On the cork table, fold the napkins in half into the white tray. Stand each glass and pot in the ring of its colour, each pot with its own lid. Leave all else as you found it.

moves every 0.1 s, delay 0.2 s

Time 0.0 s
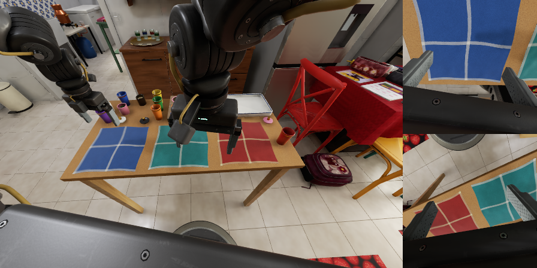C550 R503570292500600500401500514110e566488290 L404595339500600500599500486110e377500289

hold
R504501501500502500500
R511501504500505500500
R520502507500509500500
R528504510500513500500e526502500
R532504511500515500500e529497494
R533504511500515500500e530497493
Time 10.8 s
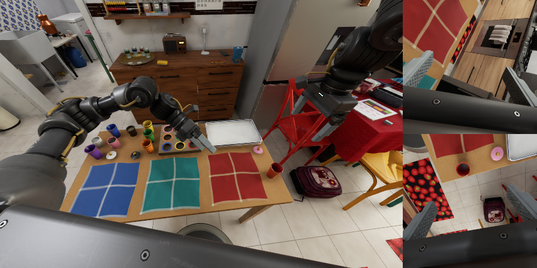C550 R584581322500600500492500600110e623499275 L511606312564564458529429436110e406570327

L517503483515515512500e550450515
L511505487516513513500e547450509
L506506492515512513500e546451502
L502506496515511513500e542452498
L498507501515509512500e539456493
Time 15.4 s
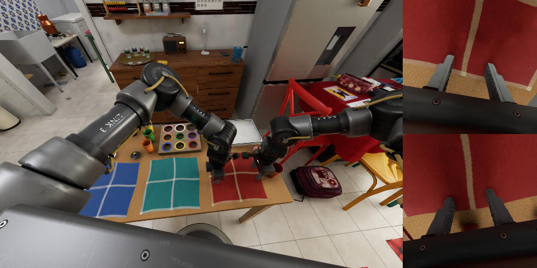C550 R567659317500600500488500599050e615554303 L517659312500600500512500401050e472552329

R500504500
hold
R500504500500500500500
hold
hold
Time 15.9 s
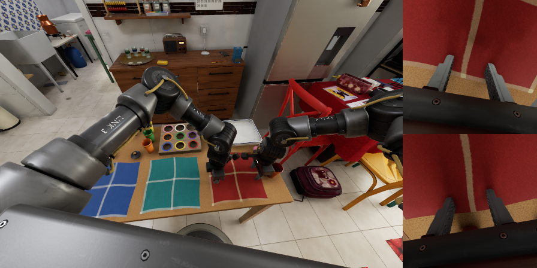C550 R567660318500600500488500599050e614554304 L517660313500600500512500401050e471554329

R500503500500500500492 L500503500500500500492
hold
R500502500
R500502500500500500492
L500502501499500500492
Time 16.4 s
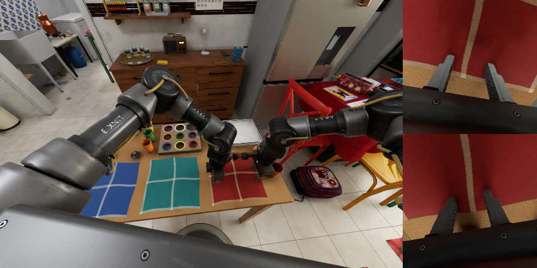C550 R567660318500600500488500599043e614553304 L517660313500600500511501401043e471554329

R500502501500500500492
L500502500500500499492
R500502501500500501492
L500502499500500500492
R500502500500500500492
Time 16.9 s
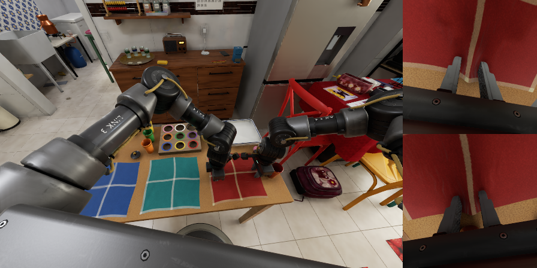C550 R567660318500600500488500599021e614553304 L517659313500600501511501401028e471554329

L500502500499500500492
R500502500500500500494
L499502500500500500495
R500502500500500500497
L500502500499500500497
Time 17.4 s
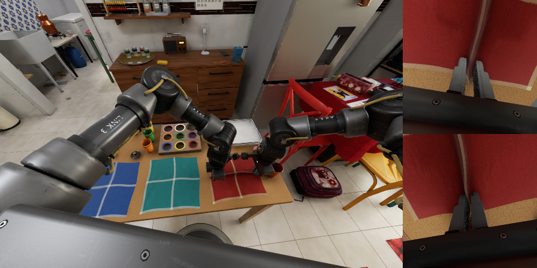C550 R567660318500600500488500599006e614553304 L517660313500600500511500401006e471554329

hold
hold
R500496500500500500497 L500496500
R500489500 L500489500500499500497
R500479500 L500479500
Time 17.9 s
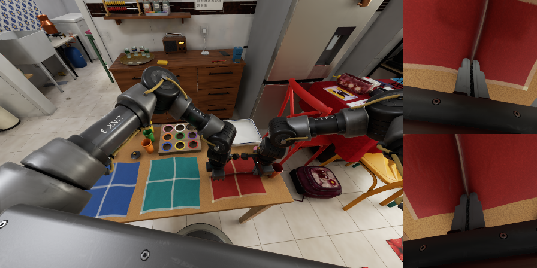C550 R567659317500600500488500599002e614553304 L517659312500600500511500401002e471554329

R500472499 L499472500
R500468499 L499469500
R500469500 L500469500
R501470500 L500469500
R500469500 L500469500
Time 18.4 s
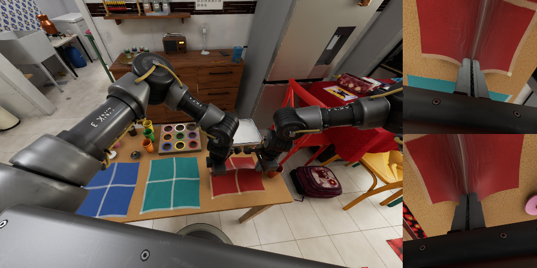C550 R567646317500600500488500599002e616543302 L517645313500600500512500401002e468544330

R500469500 L499470499
R500470501 L500470500
R500470503 L500470503
R501471507e500477494 L500471508
R502475515501500500500e499480495 L502475515502500500500
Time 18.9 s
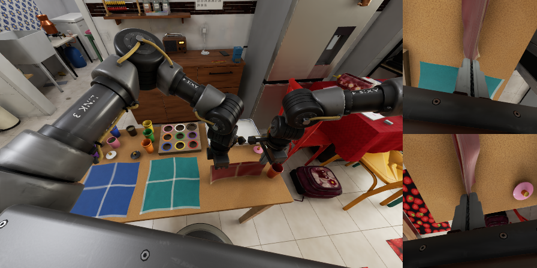C550 R567630318500600500488500599002e617532299 L517630313500600500512500401002e465532328

R502481523503500500500e499486497 L503481522504501501500
R503488528505500501500e498493499 L503489527505501501500
R504493530506500501500 L504493530505500501500
R504497532505500500500 L504497531505500500500
R503498531505500500500 L503498530505500500500
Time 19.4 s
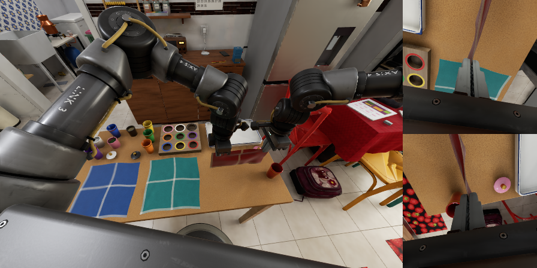C550 R568621330499600506488494599002e617526297 L519621324499600506511506401002e465525327

R502498526504500500500 L502498526504500500500e504496497
R502499518503500500500 L502499518503500500500
R502500509502500500500 L502499509
hold
R500500500
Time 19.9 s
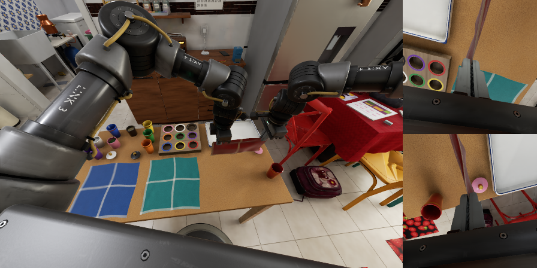C550 R570620341499599512488488599002e615527299 L520620335499599511511512401002e466524326

hold
L499500500
hold
hold
hold
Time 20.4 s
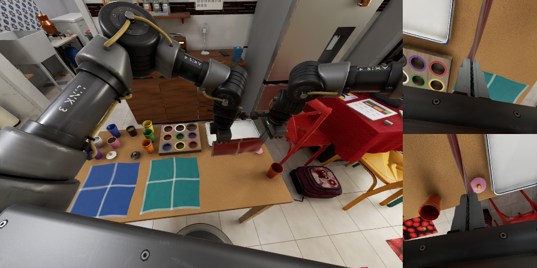C550 R570621341499599512488488599002e615527299 L520620336499599512511512401002e466524326

hold
hold
hold
hold
hold
